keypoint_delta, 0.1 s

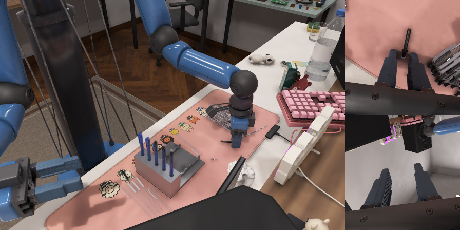R -180 389 294, 94 0 33, -33 0 94, 40. L 214 609 594, 7 100 -1, 17 0 98, 22. Base. Camera 1375, 0 64 77, 100 -1 0

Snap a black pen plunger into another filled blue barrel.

R500500500 L500500500496500479504500521 B500500500
